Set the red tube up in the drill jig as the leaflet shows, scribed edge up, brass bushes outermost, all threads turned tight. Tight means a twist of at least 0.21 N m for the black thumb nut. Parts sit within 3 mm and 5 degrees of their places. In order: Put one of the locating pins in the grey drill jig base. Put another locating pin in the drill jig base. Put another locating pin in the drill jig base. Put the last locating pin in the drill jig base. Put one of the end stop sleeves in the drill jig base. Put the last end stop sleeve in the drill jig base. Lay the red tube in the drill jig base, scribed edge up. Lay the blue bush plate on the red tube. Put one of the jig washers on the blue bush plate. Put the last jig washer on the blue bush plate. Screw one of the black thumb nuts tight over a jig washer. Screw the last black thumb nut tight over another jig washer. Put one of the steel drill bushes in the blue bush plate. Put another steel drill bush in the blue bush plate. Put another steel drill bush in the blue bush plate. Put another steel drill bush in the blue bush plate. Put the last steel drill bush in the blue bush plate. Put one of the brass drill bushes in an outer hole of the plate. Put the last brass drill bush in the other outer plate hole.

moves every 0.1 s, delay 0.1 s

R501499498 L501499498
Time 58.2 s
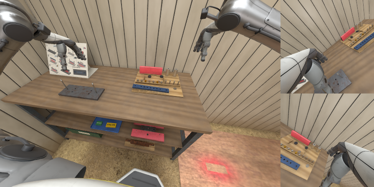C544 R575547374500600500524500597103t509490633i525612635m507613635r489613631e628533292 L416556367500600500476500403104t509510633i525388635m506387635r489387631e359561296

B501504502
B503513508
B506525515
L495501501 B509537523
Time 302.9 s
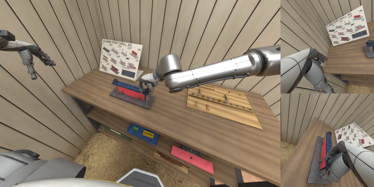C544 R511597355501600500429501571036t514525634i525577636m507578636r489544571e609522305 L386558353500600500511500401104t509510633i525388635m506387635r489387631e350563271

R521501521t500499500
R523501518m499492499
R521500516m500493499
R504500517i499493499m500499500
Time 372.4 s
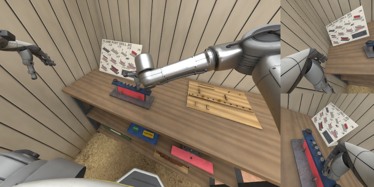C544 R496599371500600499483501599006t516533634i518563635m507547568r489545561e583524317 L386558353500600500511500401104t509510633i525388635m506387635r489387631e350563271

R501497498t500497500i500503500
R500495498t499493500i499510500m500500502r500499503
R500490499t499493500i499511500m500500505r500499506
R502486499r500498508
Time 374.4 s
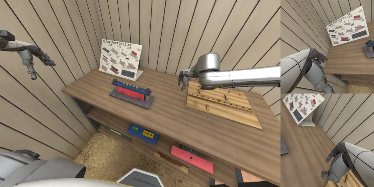C544 R572599371500600500499500600018t515526634i517575635m507547580r489544571e633524283 L386558353500600500511500401104t509510633i525388635m506387635r489387631e350564271

R556506499500504500500e517502476
R555507499500504500500
R554507499500503500500
R553510499500503500500
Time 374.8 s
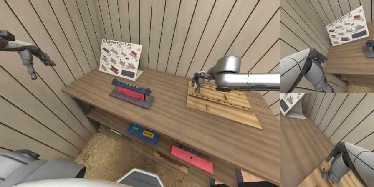C544 R596602371500600500505500600018t515526634i517575635m507547580r489544571e641526272 L386558353500600500511500401104t509510633i525388635m506387635r489387631e350564271

R548515499
R541519499
R528520498501501499500e504508496
R515518499e501508502
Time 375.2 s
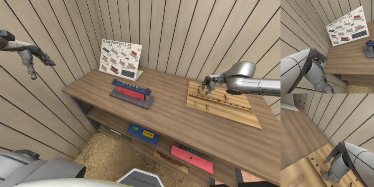C544 R612610371500600500507500600018t515526634i517575635m507547580r489544571e644529267 L386558353500600500511500401104t509510633i525388635m506387635r489387631e350564271

R505511499e500507503
R501504499500500500500
hold
hold
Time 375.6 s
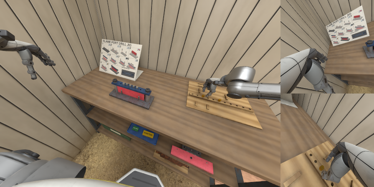C544 R614613371500600500507500600018t515526634i517575635m507547580r489544571e644531268 L386558353500600500511500401104t509510633i525388635m506387635r489387631e350564271

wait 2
R500499499
R499499499
hold
R500499499
hold
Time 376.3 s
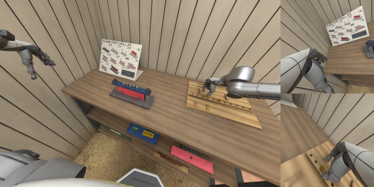C544 R614613371500600500507500600018t515526634i517575635m507547580r489544571e644531268 L386558353500600500511500401104t509510633i525388635m506387635r489387631e350564271

hold
R501505499t500502500i499497500
R501511499t501504500i500496500
R500512499i500496500
R500509499t500503500i500495500
R500507499t500503501i500495500
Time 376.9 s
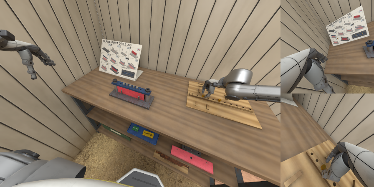C544 R614617371500600500507500600013t515530634i517571635m507547580r489544571e644534269 L386558353500600500511500401104t509510633i525388635m506387635r489387631e350564271

R501505499i500495500
Rt500504500i500495500
Rt501505500i500495500
Rt501505500i501495500
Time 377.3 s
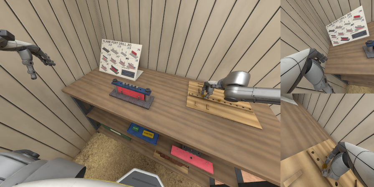C544 R614619371500600500507500600006t516533634i517565636m507547580r489544571e644535269 L386558353500600500511500401104t509510633i525388635m506387635r489387631e350564271

Rt501505500i501495500
Rt500503499i500496499
Rt501507497i501492497m500500498r500500498
Rt501511496i502489495m500500496r500500497
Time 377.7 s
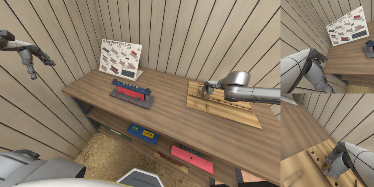C544 R614619371500600500507500600003t516535635i517563636m507547580r489544571e644535269 L386558353500600500511500401104t509510633i525388635m506387635r489387631e350564271

R500499498t501512496r500500497
R500496498t501512497i502490497m500500497r500500497
R500492499t501512497m500500497r500500497
R500487499t501511497m500500497r500500497
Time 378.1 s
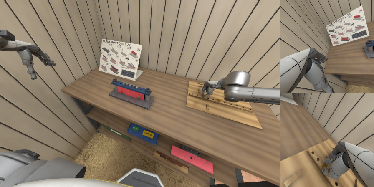C544 R614618371500600500507500600002t516537634i518563635m507547576r489544567e644534268 L386558353500600500511500401104t509510633i525388635m506387635r489387631e350564271

R499483499t501510497i501488496m500500497r500501497
R494478499t501510497m500500497r500501497
R487475500
R472476501t501511497m500500497r500501497e492487510
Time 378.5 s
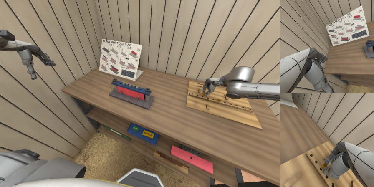C544 R612610371500600500507500600002t516536634i517562636m507547572r489545563e644530268 L386558353500600500511500401104t509510633i525388635m506387635r489387631e350564271

R457478503e488488518
R448483504500499500500e485492524
R445488504t501511497m500501498r500501499e483496527
R445491504e480498530
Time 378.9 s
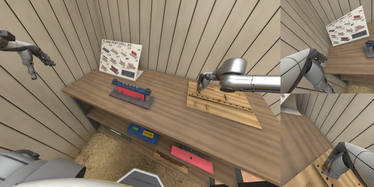C544 R593603373500600500506500600002t516536634i517562636m507547569r489545561e638526276 L386558353500600500511500401104t509510633i525388635m506387635r489387631e350564271

R445493504500499501500e478496530
R444492504
R445492503500499500500
R445492503500499500500
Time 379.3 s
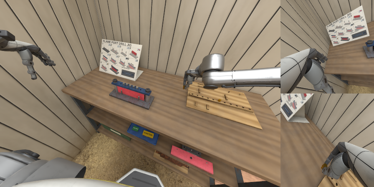C544 R570599375500600500505500600003t516536634i517562636m507548568r489546560e628524289 L386558353500600500511500401104t509510633i525388635m506387635r489387631e350564271

R445492503500498500500e467496531
R445492503e465495530
R445492504e463496529
R445492504501499500500e461497527
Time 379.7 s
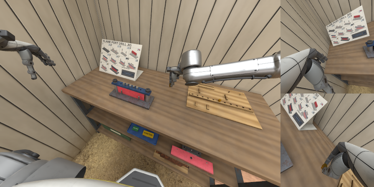C544 R546597377500600500504500600003t516536634i517562636m507548568r489546560e614523301 L386558353500600500511500401104t509510633i525388635m506387635r489387631e350564271

R445492503e459497525
R446492503500499501500e457496523
R446491503500499501500
R445491503
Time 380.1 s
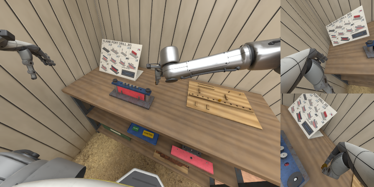C544 R522593379500600500502500600003t516536634i517562636m507548568r489546560e596521311 L386558353500600500511500401104t509510633i525388635m506387635r489387631e350563271

R445492503501499500500
R445492504501498500500e450500515
R445492504e448499512
R445491503e447500509
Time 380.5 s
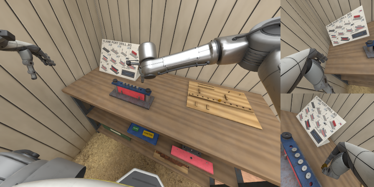C544 R498590381500600500500500600003t516536634i517562636m507548568r489546560e576520317 L386558353500600500511500401104t509510633i525388635m506387635r489387631e350563271

R446492503e447504507
R448495503e448506504
R453499502e451508502
R466506501501499500500e464511501
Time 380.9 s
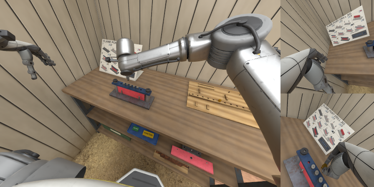C544 R475588383500600500500500600003t516536634i517562636m507548568r489546560e554522319 L386558353500600500511500401104t509510633i525388635m506387635r489387631e350563271

R481511500
R493508500
hold
hold
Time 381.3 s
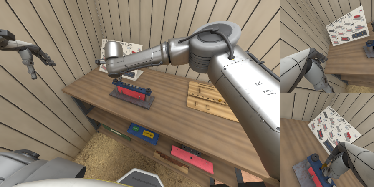C544 R468592383500600500500500600003t516536634i517562636m507548568r489546560e549524320 L386558353500600500511500401104t509510633i525388635m506387635r489387631e351563271

hold
hold
hold
R502499499
hold
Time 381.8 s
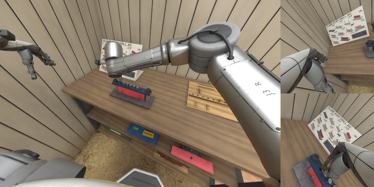C544 R468592383500600500500500600003t516536634i517562636m507548568r489546560e549524320 L386558353500600500511500401104t509510633i525388635m506387635r489387631e351563271

hold
hold
R501500498
R501502498500500501500
R502504499501500501500
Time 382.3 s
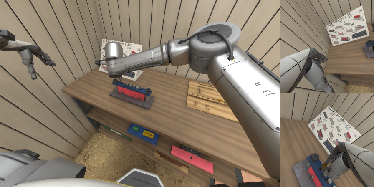C544 R468593383500600500500500600003t516536634i517562636m507548568r489546560e550525320 L386558353500600500511500401104t509510633i525388635m506387635r489387631e351563271

R502504499501500501500
R501504499501500502500
R501504498
R501504498
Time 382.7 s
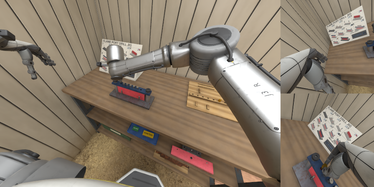C544 R468595383498600501499499600003t516536634i517562636m507548568r489546560e551527320 L386558353500600500511500401104t509510633i525388635m506387635r489387631e350563271

R501503498
R501503499
R501502499
R501502499
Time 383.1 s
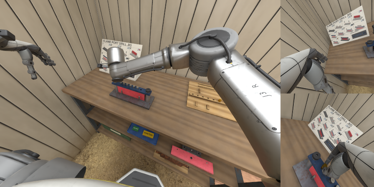C544 R468597383498600501500499600003t516536634i517562636m507548568r489546560e551528321 L386558353500600500511500401104t509510633i525388635m506387635r489387631e351563271

R501503498
R501504498
R501504499
R501503499
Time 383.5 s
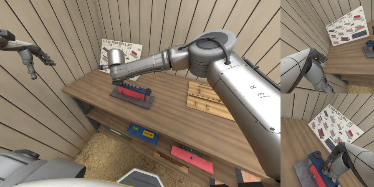C544 R468599383498600501500499600003t516536634i517562636m507548568r489546560e551529321 L386558353500600500511500401104t509510633i525388635m506387635r489387631e351563271

hold
hold
R501499499501501500500t501508498i502492497
Rt500503499i500497499
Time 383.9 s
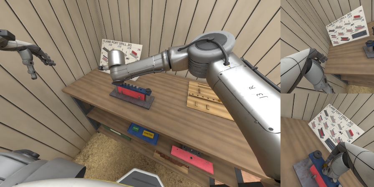C544 R468599384498600502500498600003t516536634i517562635m507548568r489546560e551529321 L386558353500600500511500401104t509510633i525388635m506387635r489387631e351563271

R501499498500501500500t500499500i500501500
hold
Ri500501500
Rt500499500i500501500
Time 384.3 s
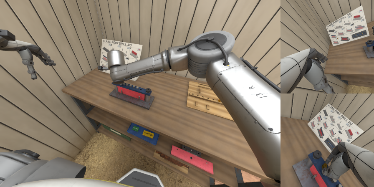C544 R468599383498600502501498600005t516534634i517564636m507548568r489546560e551529321 L386558353500600500511500401104t509510633i525388635m506387635r489387631e351563271

R500497499t499497500i499503500
R500494499t499493500i499508500m500499503r500499503
R501490498t498491500i499510500m500500505r500498506
R502486498t499494500m500497506r500497507e498491498
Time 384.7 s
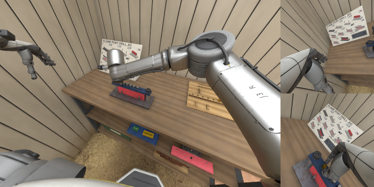C544 R468597383498600502501498600015t515528634i516571636m507548571r489545563e551528321 L386558353500600500511500401104t509510633i525388635m506387635r489387631e351563271

R508483498t500498500m500499507r500499506
R518483497m500500506r500500505
R534488494r500500503
R547495493500501500500m500500502e542492498
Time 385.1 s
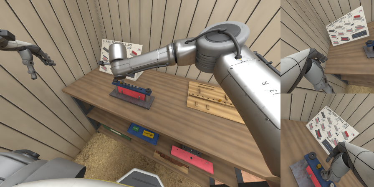C544 R476591382498600502501498600018t515526634i516575636m507547578r489544570e559523320 L386558353500600500511500401104t509510633i525388635m506387635r489387631e351563271

R555501492m500500502e546494496
R556504491499501500500e548497494
R556506491499502499500e547500492
R557506491499502499500e546500489
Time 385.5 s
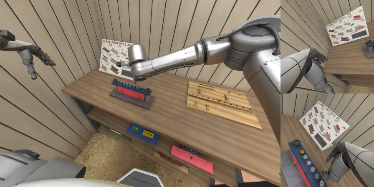C544 R498593379498600503503498600018t515526634i516575636m507547580r489543571e580521317 L386558353500600500511500401104t509510633i525388635m506387635r489387631e350564271

R557506491e546502487
R557505492499502500500e546502484
R557506491e543502482
R556506491499502500500
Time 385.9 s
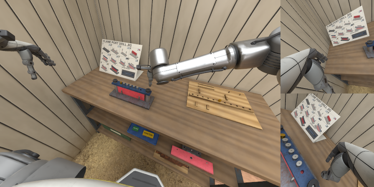C544 R522595376498600502505498600018t515526634i516575636m507547580r489543571e600521310 L386558353500600500511500401104t509510633i525388635m506387635r489387631e350564271

R556505491499502499500
R556505492499502499500e538502476
R556505492e536501474
R556505491499502500500e534503473
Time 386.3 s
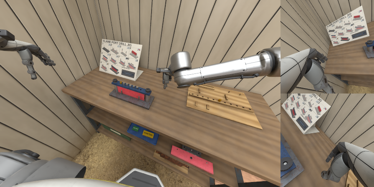C544 R546598373499600501508499600018t515526634i516575636m507547580r489543571e618522299 L386558353500600500511500401104t509510633i525388635m506387635r489387631e350564271

R556505491499502500500e533504471
R556505491500502500500e531504470
R556505491500502499500e529504469
R556505491499502499500e526503469
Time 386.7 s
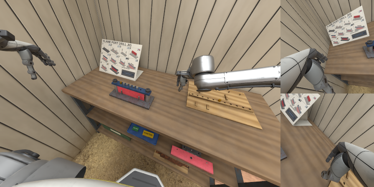C544 R569600369499600501511499599018t515526634i516575636m507547580r489543571e632524285 L386558353500600500511500401104t509510633i525388635m506387635r489387631e350564271

R556506492499502500500e523503469
R556505492500502500500e521502469
R556506491500502500500e519502469
R556505491
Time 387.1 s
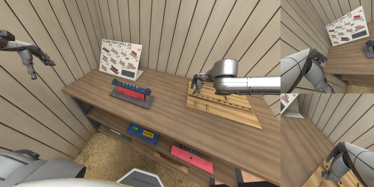C544 R593603366499600500513500599018t515526634i516575636m507547580r489543571e641525271 L386558353500600500511500401104t509510633i525388635m506387635r489387631e350564271

R556505491500502500500
R556505491
R556505492500501499500e509499477
R555505492500501499500
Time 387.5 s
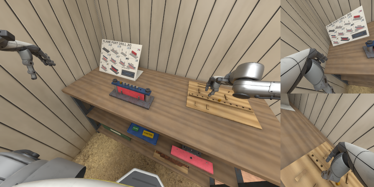C544 R616605363499600500515500599018t515526634i516575636m507547580r489543571e646526259 L386558353500600500511500401104t509510633i525388635m506387635r489387631e350564271

R551508492
R545511492500501500500
R532515494
R519515497
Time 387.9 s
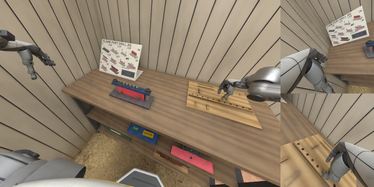C544 R635610360499600500516500599018t515526634i516575636m507547580r489543571e649527253 L386558353500600500511500401104t509510633i525388635m506387635r489387631e350564271

R507510498
R501503499
hold
R500499499
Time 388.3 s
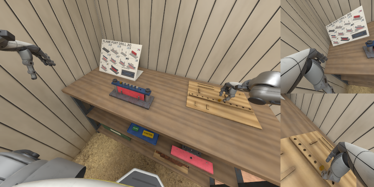C544 R637613360499600500516500599018t515526634i516575636m507547580r489543571e649529253 L386558353500600500511500401104t509510633i525388635m506387635r489387631e350564271

R500500499t500503500i500497500
R500505499t501506500i500494500
R499510499i500494500
R499511500t501505500i501494500
R500509500500500499500t501504500i501494500
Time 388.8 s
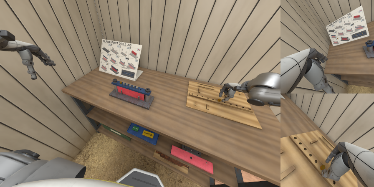C544 R637616360499600500516500599010t515531634i516569636m507547580r489543571e649531254 L386558353500600500511500401104t509510633i525388635m506387635r489387631e350564271

R501507499t501504500i501494500
R500504499t501504500i501494500
R500502498t501505500i501494500
Rt500503499i500495498
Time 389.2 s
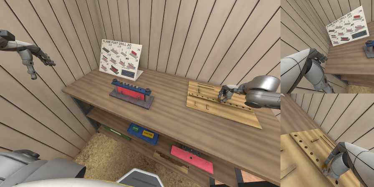C544 R637618360500600500516500599004t516535635i518564636m507547580r489543571e649532255 L386558353500600500511500401104t509510633i525388635m506387635r489387631e350564271

Rt501507497i501491496m500500498r500500498
Rt501511496i502488495m500500496r500500497
R500500499t501512496i502489496r500500497
Rt501511497m500500497r500500497
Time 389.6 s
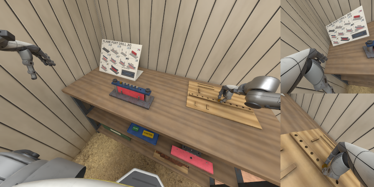C544 R637619360500600500516500599002t516536634i518562635m507547577r489544568e649532255 L386558353500600500511500401104t509510633i525388635m506387635r489387631e350564271

Rt500511497m500500497r500500497
R500499499t501510497m500500497r500500497
R500496499t501511497m500500497r500501497
R500492499t501511497m500500497r500501497
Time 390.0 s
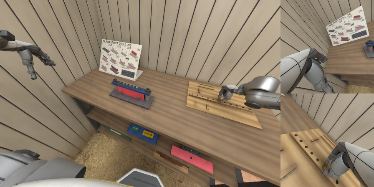C544 R637619360500600500516500599002t516536634i518562635m507547574r489544565e649532255 L386558353500600500511500401104t509510633i525388635m506387635r489387631e350564271

R500487499t501511497m500500497r500501497e498491501
R499483499t501511497m500500497
R494477500t501511497m500500497r500501498
R486474500t501511497m500501498
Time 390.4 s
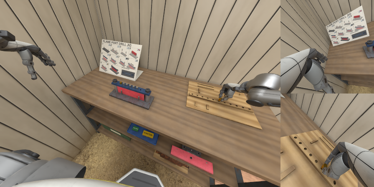C544 R636614360500600500516500599002t516536634i518562635m507547570r489545561e649528254 L386558353500600500511500401104t509510633i525388635m506387635r489387631e350564271

R470475501500498500500t501511497m500501498r500502499
R456478502500497500500t501511497
R448483502500497500500t501511497e492491516
R446487502500497500500t501511497
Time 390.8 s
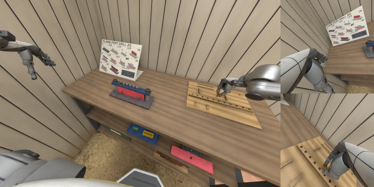C544 R622604361500600500513500599003t516536634i518562635m507548568r489547560e647525256 L386558353500600500511500401104t509510633i525388635m506387635r489387631e350564271

R445490502499496500500t501511497
R444492502499495500500t501511497
R444492502500495501500t501511497e487496527
R445492502500495501500t501511497e485495528
